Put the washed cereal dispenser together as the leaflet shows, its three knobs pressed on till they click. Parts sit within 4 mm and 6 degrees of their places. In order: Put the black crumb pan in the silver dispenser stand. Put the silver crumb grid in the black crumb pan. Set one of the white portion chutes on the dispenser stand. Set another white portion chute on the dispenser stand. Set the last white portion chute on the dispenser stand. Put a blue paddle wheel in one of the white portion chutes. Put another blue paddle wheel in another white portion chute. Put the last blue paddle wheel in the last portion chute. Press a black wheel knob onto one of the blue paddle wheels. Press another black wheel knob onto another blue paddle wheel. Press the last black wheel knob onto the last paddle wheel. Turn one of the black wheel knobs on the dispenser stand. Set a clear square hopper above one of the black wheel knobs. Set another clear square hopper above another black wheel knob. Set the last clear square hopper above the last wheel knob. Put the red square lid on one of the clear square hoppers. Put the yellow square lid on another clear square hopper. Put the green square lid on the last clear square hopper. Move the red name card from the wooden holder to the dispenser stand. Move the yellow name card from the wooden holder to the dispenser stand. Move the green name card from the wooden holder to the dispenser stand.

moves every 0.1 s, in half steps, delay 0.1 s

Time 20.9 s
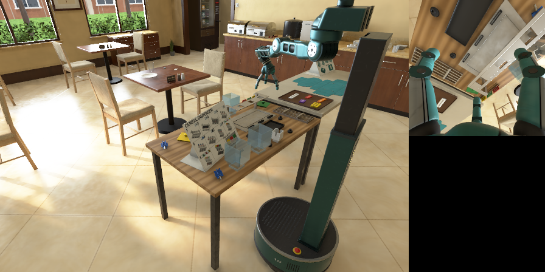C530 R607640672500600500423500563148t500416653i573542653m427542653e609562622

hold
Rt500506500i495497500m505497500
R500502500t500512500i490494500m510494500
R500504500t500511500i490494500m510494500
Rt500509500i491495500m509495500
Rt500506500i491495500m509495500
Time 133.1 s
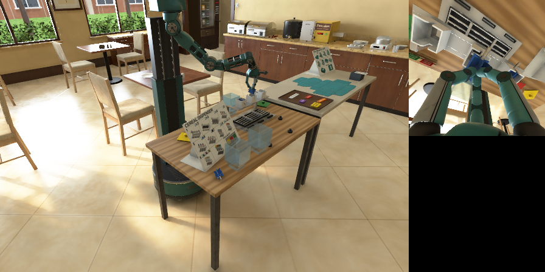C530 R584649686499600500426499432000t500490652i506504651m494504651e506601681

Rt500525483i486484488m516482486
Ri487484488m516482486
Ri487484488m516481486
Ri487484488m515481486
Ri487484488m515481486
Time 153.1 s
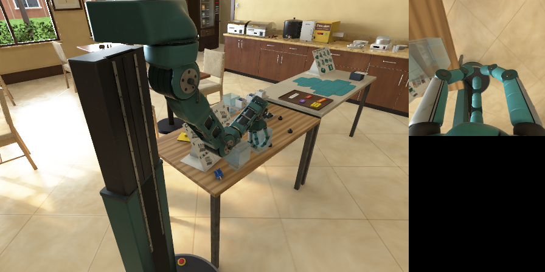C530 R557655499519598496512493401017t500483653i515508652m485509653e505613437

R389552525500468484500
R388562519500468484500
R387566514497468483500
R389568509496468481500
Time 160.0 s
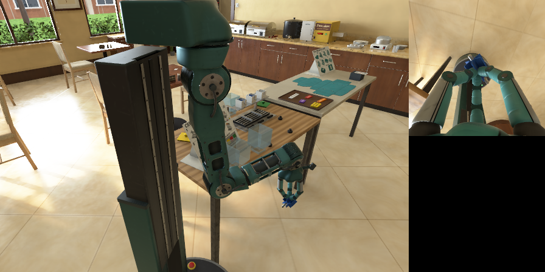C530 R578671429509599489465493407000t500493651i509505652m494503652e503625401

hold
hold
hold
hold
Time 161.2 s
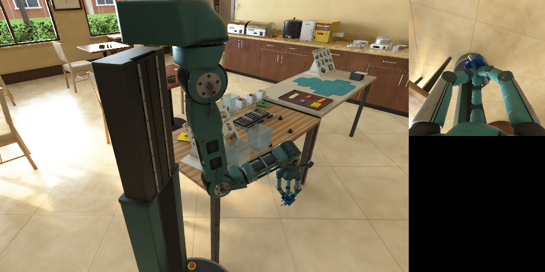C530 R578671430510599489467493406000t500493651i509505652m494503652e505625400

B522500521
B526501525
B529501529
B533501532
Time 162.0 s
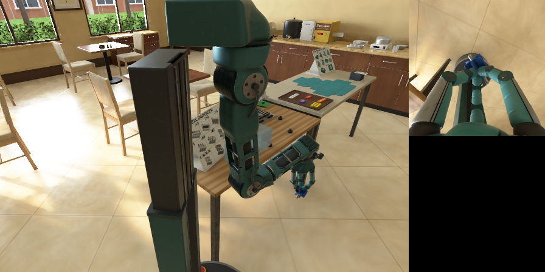C530 R596671442512599491483493402000t500493651i509505652m494503652e529625399

B550502549
B552503552
B555503556
B558503557
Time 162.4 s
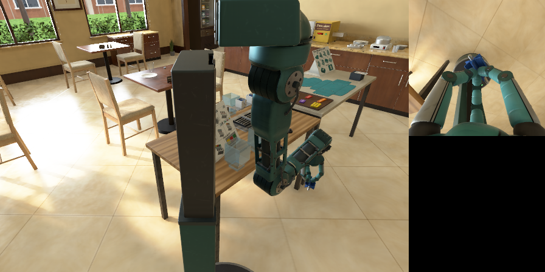C530 R610671454513599493499493400000t500493651i509505652m494503652e550625402

B561503559
B563504563
B565504565
R499500503 B567504566
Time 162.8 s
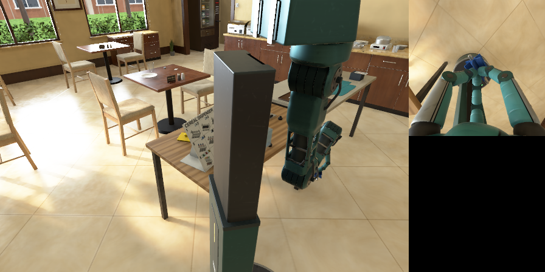C530 R624671472514599496518493402000t500493651i509505652m494503652e575625410

B569505568
B570505570
B571505569
B572505570
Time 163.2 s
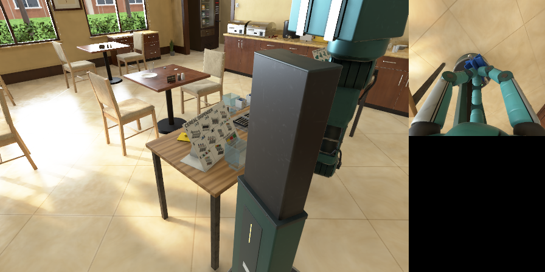C530 R636671495515599499538493408000t500493651i509505652m494503652e601625424

B573505572
B574505573
B574506573
B574506573
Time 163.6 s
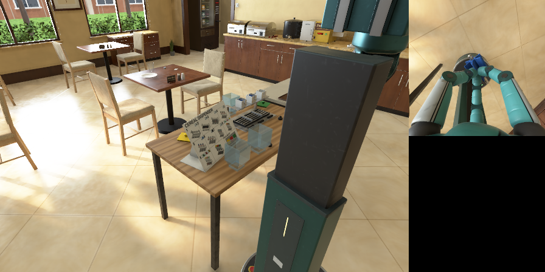C530 R643671522514599502558493418000t500493651i509505652m494503652e625625445

B574506572
B574506571
B573505571
B572505570
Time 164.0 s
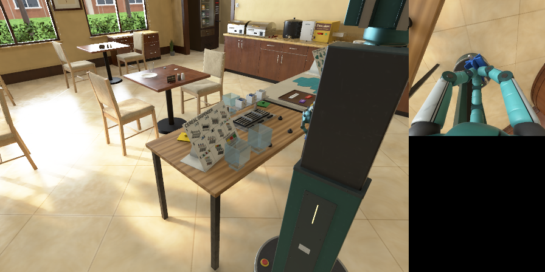C530 R644671550514599505575493434000t500493651i509505652m494503652e644625471

B571505570
B571505569
B569505567
B567505565
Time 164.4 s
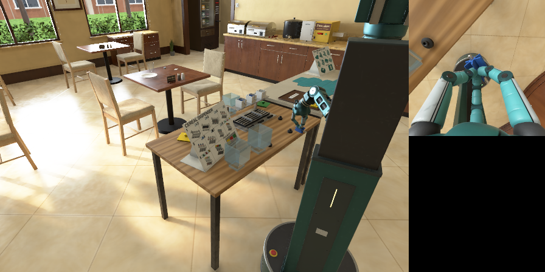C530 R638671577512599508588493452000t500493651i509505652m494503652e656625500

B565505562
B563504560
B561504557
B559504555
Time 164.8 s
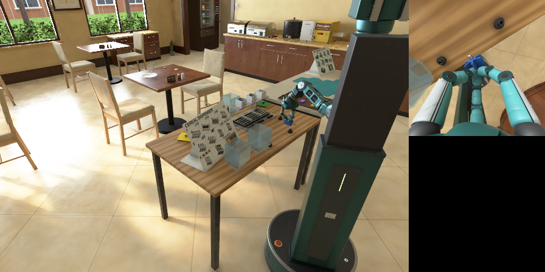C530 R628671599510599510596493471000t500493651i509505652m494503652e662625528

B556503552
B553503548
B550502546
B547502543
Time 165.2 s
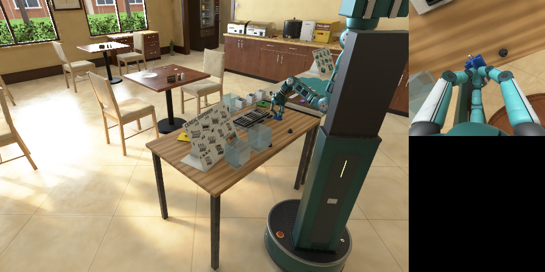C530 R615671617508599512599493489000t500493651i509505652m494503652e661625553

B544502541
B541502537
R502500499 B538501533
B534501529
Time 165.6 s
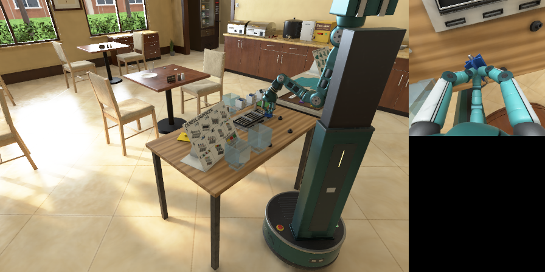C530 R604671629506599513600493503000t500493651i509505652m494503652e658625572

B530501527
B526500523
B523500518
B519500516
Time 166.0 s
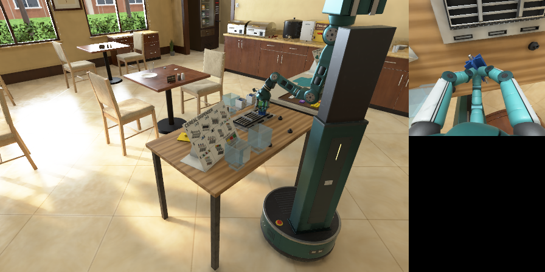C530 R595671637505599513599493512000t500493651i509505652m494503652e654625585

B514500514
B510500511
R502498499 B507500508
hold
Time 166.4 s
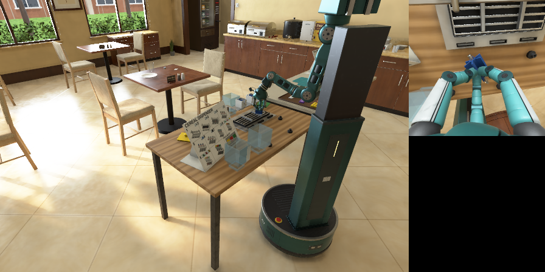C530 R591671641505599514598493516000t500493651i509505652m494503652e652625591

hold
hold
R503492512500502500500 B500500500
R507480531498506501500
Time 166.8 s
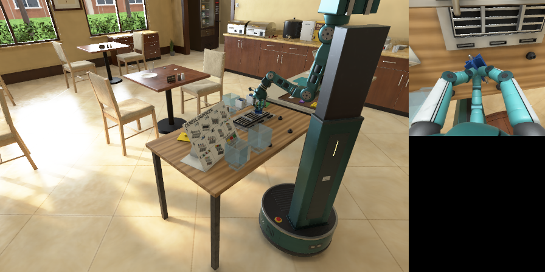C530 R590671641505599514598493516000t500493651i509505652m494503652e652625592

R512462556497512502500
R517444579495516503500
R520432595495518503500
R523430605495520503500
